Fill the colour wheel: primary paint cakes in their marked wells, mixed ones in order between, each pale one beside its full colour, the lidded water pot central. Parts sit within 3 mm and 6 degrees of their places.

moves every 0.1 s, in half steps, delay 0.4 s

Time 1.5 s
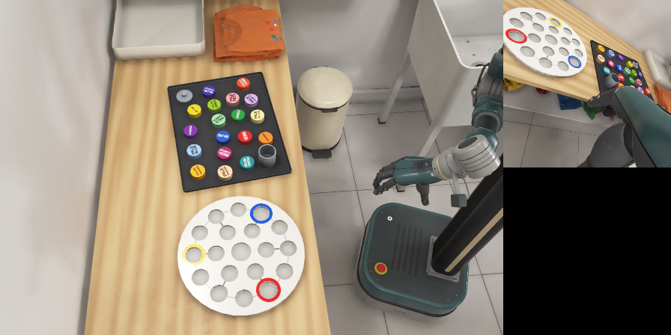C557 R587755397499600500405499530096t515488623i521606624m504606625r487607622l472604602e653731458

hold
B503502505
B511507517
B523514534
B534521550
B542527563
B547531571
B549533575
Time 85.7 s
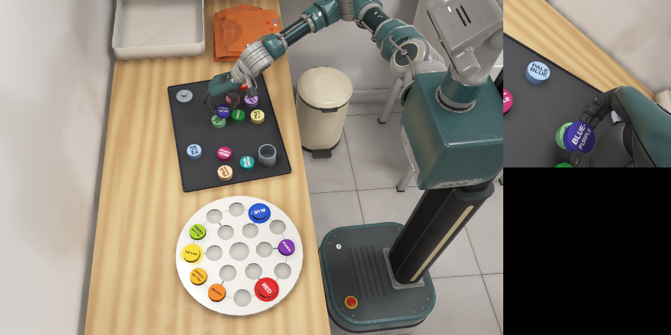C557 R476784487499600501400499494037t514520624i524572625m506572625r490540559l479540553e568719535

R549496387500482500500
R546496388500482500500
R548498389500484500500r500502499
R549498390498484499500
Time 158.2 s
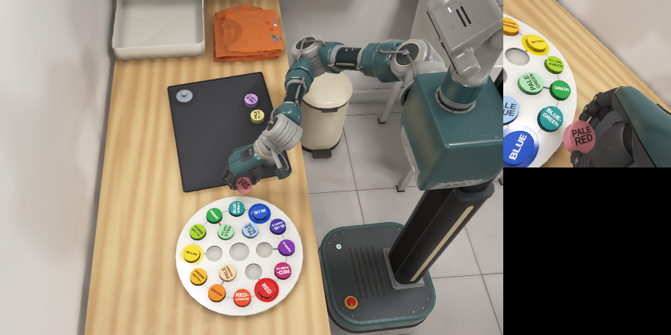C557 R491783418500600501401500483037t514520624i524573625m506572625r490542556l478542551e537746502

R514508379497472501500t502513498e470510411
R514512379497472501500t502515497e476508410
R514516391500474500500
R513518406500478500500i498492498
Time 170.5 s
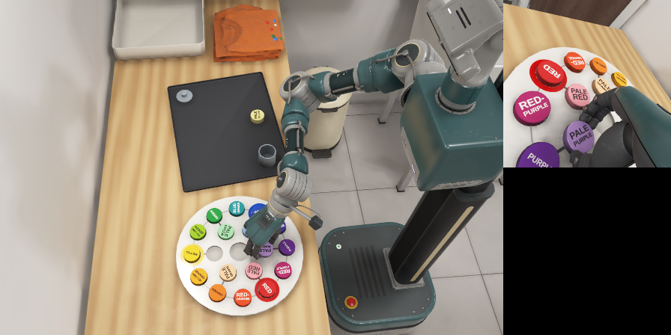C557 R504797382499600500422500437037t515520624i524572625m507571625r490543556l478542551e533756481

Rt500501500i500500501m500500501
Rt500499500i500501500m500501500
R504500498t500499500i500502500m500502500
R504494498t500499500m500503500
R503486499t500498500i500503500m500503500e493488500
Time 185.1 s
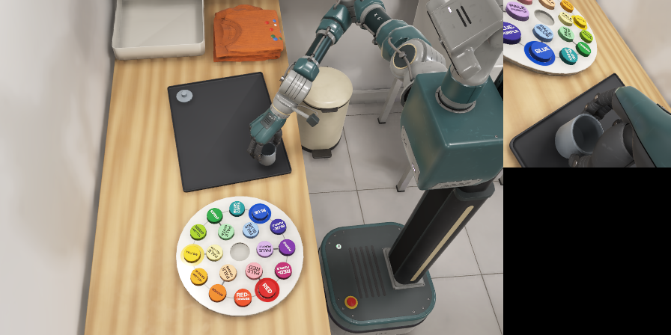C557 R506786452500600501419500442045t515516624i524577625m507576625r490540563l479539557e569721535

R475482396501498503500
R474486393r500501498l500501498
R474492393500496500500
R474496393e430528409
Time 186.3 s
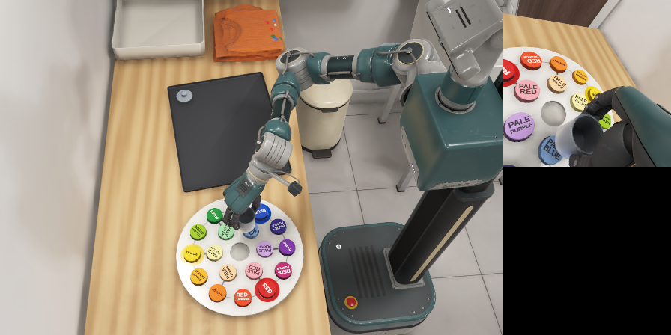C557 R490780390500600501422501438045t515516624i524577625m507575625r490542556l478541551e527744486

hold
R501506498
hold
hold
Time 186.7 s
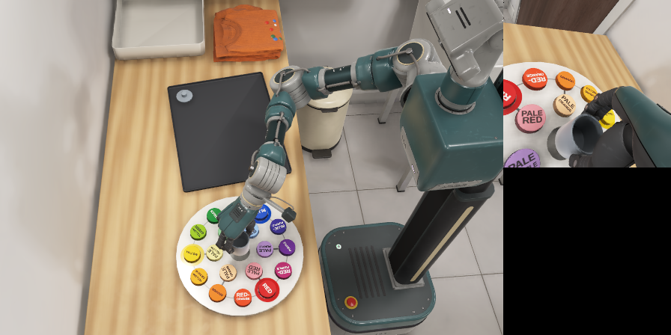C557 R487785381500600501422500438045t515516624i524577625m507575625r490543556l478541551e525747477

hold
R504514500
R504528500
R503532502
R501524498
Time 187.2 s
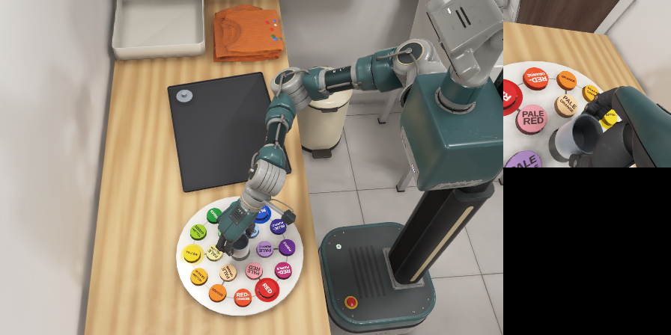C557 R487786380500600501422500438045t515516624i524577625m507575625r490543556l478541551e525747477

R501520498
R504516498
R503508499
hold
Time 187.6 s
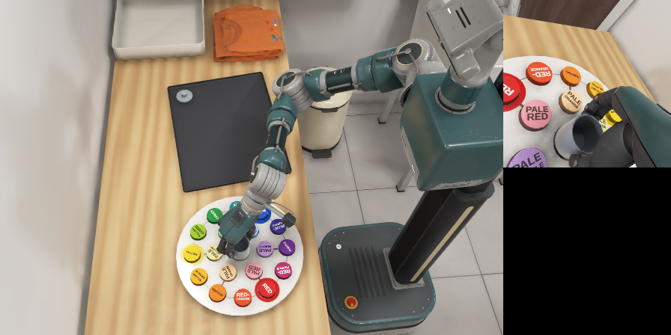C557 R487791381500600501422500438045t515516624i524577625m507575625r490543556l478541551e527750477

hold
hold
Rt501508499i500496499m500496499
Rt501500500i500499500m500499500
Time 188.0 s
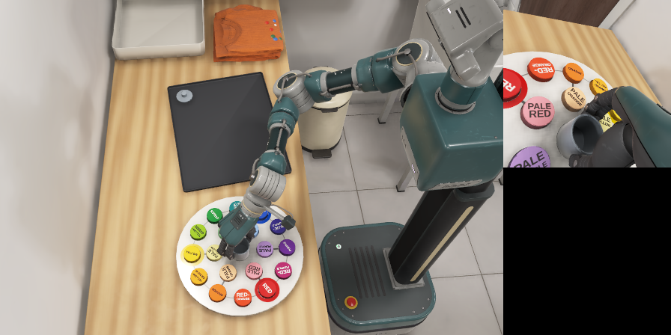C557 R487793381500600501422500438045t515516624i524577625m507575625r490543556l478541551e528751477

Rt500499500i500501500m500501500
Rt500499500i500502500m500502500
R503494499t500498500i500502500m500502500
R503486499t500497500i500503500m500503500
R501468498t500497500i500503500m500503500
R499454502m500503500r500499502l500499502e485474505
R491446527500504500500m500502500r500500504l500499504
R482448556500508500500r500499503l500499503
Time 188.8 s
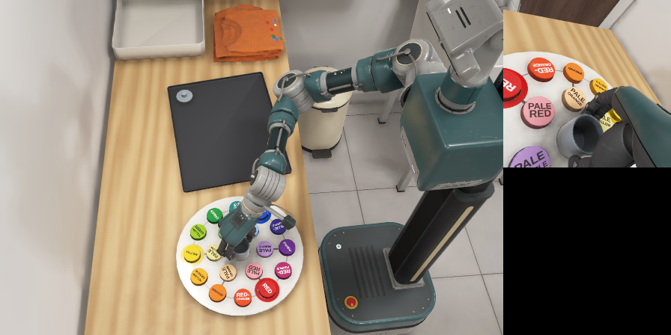C557 R487792381500600501422500438051t515513624i524580625m507578625r490543556l478541551e527750477

R472460585500512500500r500498506l501499505
R466472603500512500500t500501500r500498505
R464482611501514498500r500499505l501499504
R464488611500516500500r500500502l500500502
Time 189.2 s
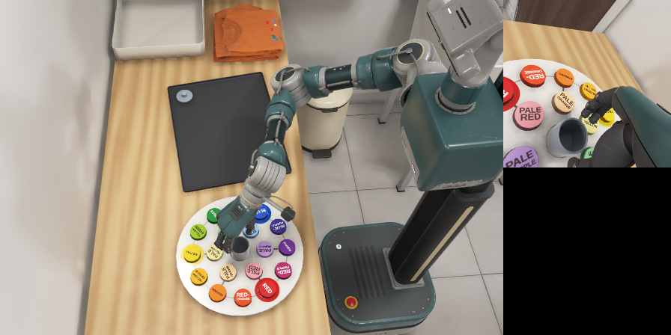C557 R486783386500600501420500440055t515511624i524582625m507581625r490542559l478540554e526745482

R465492609502516501500r500500502l500500501e533474574
R465494609502514501500e535470571
R462494610500514500500
R462496610500516500500
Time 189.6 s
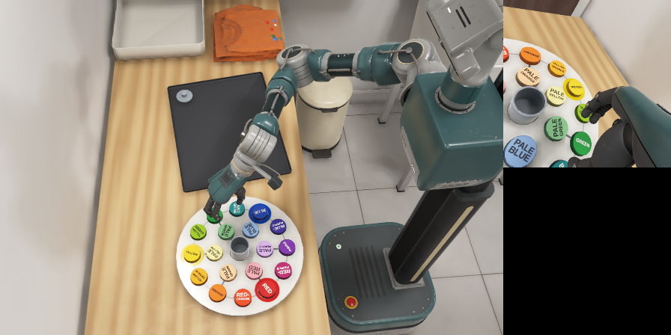C557 R478778408500600500415500448055t515512624i524582625m507581625r490540565l479539559e531741497

R464500611500516500500
R464500611500516500500
R463502613502516501500
R462500610502516501500
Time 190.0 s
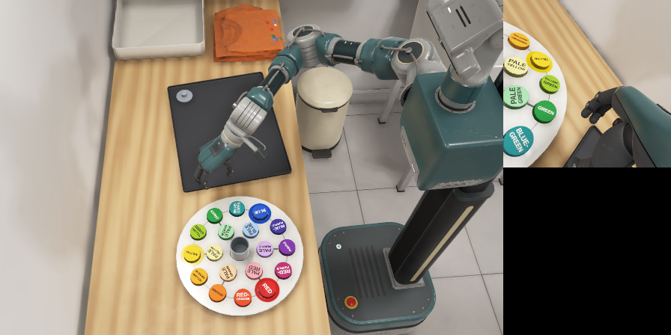C557 R470778430500600500410500457055t515512624i524582625m507581625r490540566l479539559e538736511

R465502609500514500500
R464504611500514500500e525476528
R464506611500516500500
R462504610502516501500
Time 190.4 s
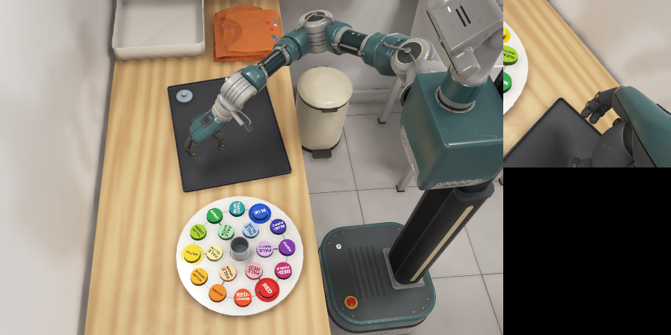C557 R463778453500600500406500467055t515512624i524582625m507581625r490540566l479539559e546732519

R464508611502516501500
R464510611502516501500
R464512611500516500500
R462512610500516500500
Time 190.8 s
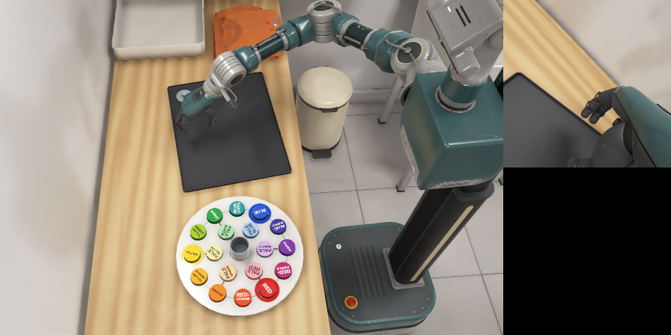C557 R455779475500600500403500477055t515512624i524582625m507581625r490540566l479539559e550728524

R463516608500516500500
R464520606502514501500
R471526591502512501500
R477528572502510501500
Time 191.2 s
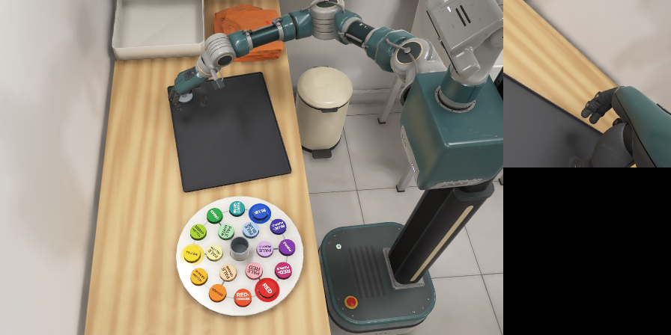C557 R448782498501600500401501488055t515512624i524582625m507581625r490540566l479539559e551727525

R487524543
R494520522502504501500
R500512507
hold
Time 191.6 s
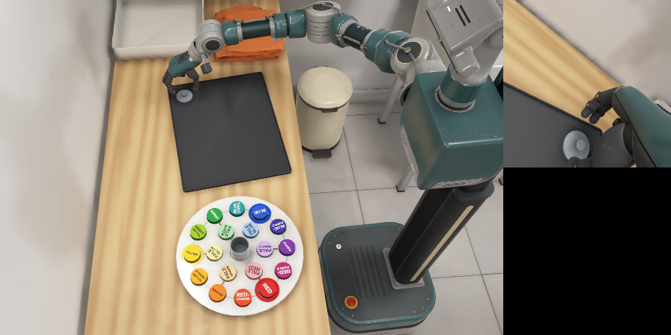C557 R441787517501600499400501496055t515512624i524582625m507581625r490540566l479539559e548729522

hold
hold
R502498497
hold
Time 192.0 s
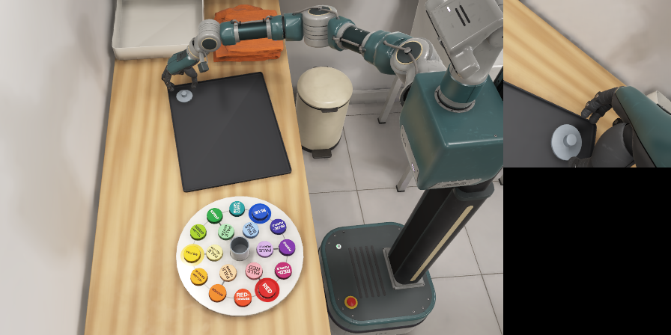C557 R440790520501600500400501498055t515512624i524582625m507581625r490540566l479539559e547730521

R503496495
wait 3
R504512498t500503500i500497500m500497500e495500497
R504526498t500508500i500492500m500492500
R504530498t500512500i500488500m500488500
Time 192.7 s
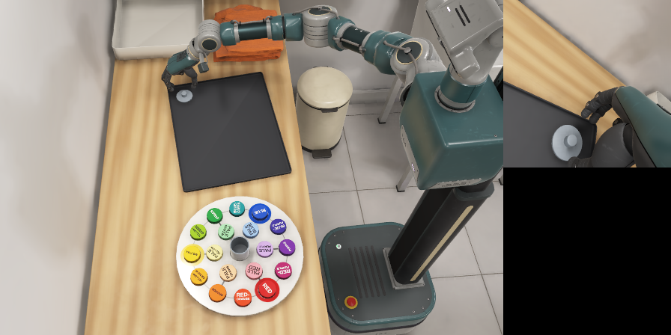C557 R440790520501600500400501498055t515512624i524582625m507581625r490540566l479539559e547730521

R502526497t500511500i500489500m500489500
R501520498t500503500i500498500m499499500r500500499
R503514499t501507498i499496499m499497499r500500498l500500498
R503506499t500502500i500498500m500498500r499500500l500500501
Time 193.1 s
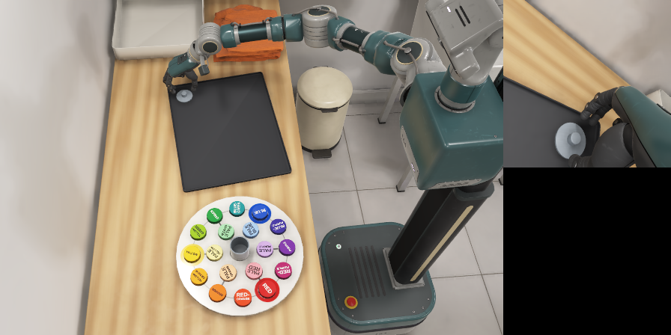C557 R440794520501600500400501498040t515519625i524574625m507574625r490540566l479539559e546731520

Rt500503500i500497500m500497500r500500501l500500501
Rt500499501i500500501
Rt500502500i500498500m500498500
Rt500499500i500500499m500500501
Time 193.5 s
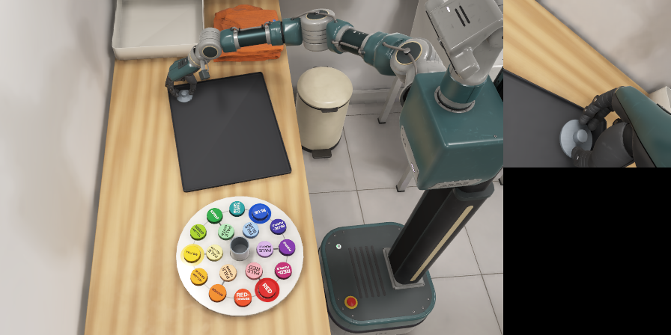C557 R440798520501600500400501498026t515527624i523568625m506568625r490540565l479539559e546732519

Rt500505500i500494500m500495500
Ri500496500m500495500
Ri500496500m500494499
Rt500504500i500495500m500495500
Rt500504500m500495500
Rt500502500i500499500m500495500
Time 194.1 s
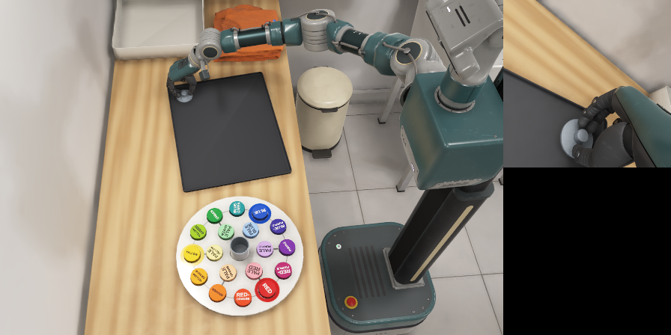C557 R440798520501600500400501498018t515530624i524563625m506563625r490540566l478539560e546732519

Rt500499500i500501500m500495500
Rt500505499i499496499m500499499
Rt500510497i499494498m500498498r500500498l501500498
Rt500509498i499495499m500499499r500500497
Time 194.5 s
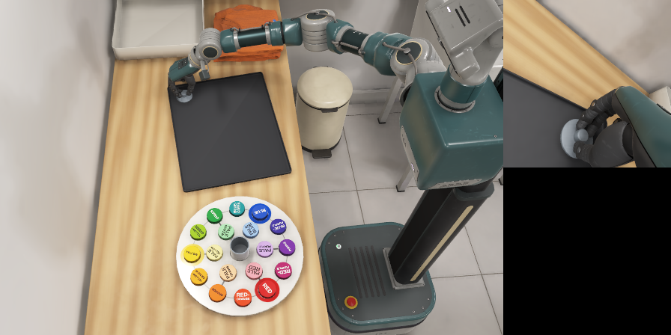C557 R440798520500600500400500498012t515532625i524560626m506558626r490540566l478539560e546732519

R502490497t501509498m500497499r500500497l501500497
R503474495t502509497m500496498r500500497
R508458482500498500500i499494498r500500497l500500498
R518452457500496500500r500500497l500500498
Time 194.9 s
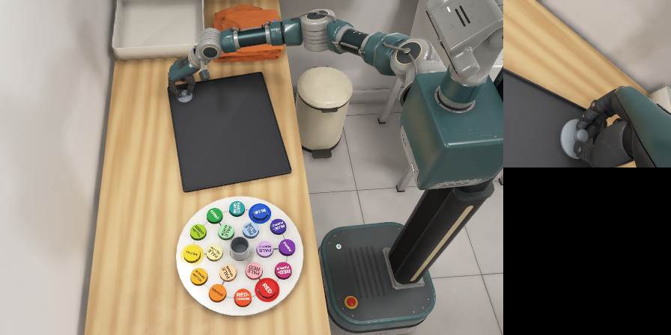C557 R440798520501600500400501498010t514533624i524559626m506557625r490540565l479539558e546732519

R528454426500492500500r500500497l500500498
R535460403500488500500t501510497r500500497l500501498
R539466391500486500500t502511497i499494498l500501498
R540470387500486500500t502512497i499493498m499496498r500501498l500501498
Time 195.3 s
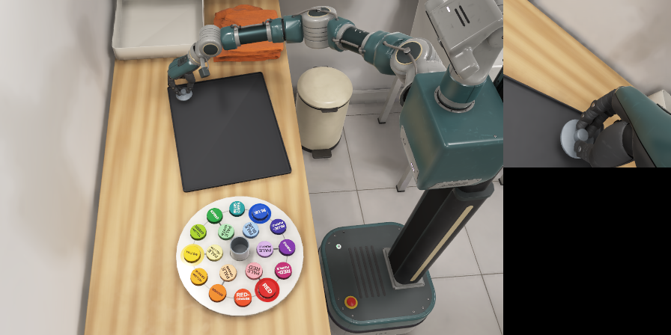C557 R441791516501600500400501497010t515533624i524559626m506557625r490540561l479539555e548730522

R541476385500486500500l500501498e502494504
R542478386498486499500r499501499
R541478388498486499500i498492497r499501499l500501499
R540480387498486499500
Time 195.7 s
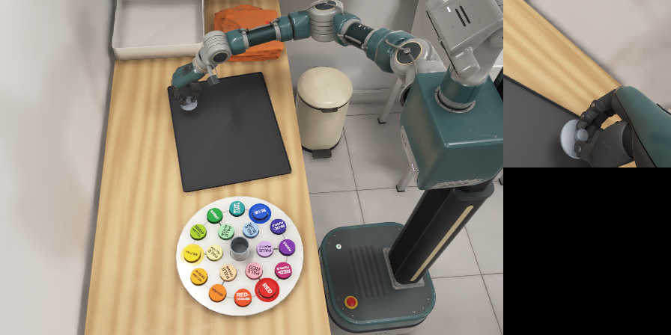C557 R448784496500600501401500488009t515534624i524559626m506557625r490540558l479540553e551728525

R541482385500486500500
R541484385500486500500r500501499
R541484385500486500500
R541486385500486500500e467512469
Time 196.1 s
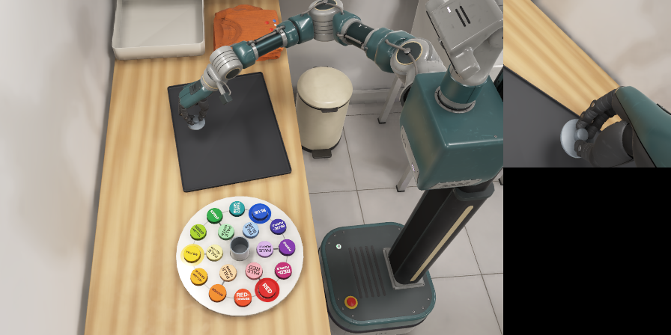C557 R456780474500600500402500479009t515534624i524560626m505556624r490541557l478542551e550728524

R541486385500486500500
R540488387498486499500
R540490387498486499500
R540490387500486500500
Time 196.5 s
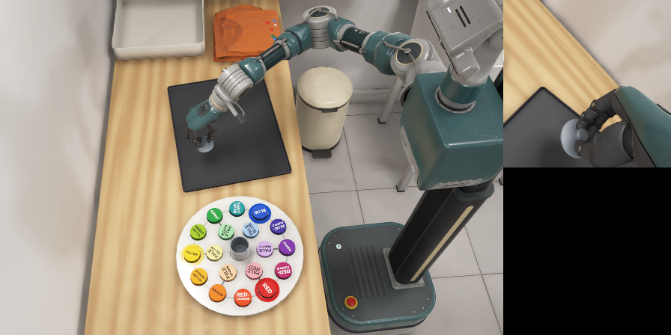C557 R464777451500600501405500470009t515534624i524560626m505556624r490542556l478542551e545732519

R541490385500486500500m501498499r500501500
R541492385500486500500e456516436
R541496385500486500500e457514429
R540496387500486500500e460514424
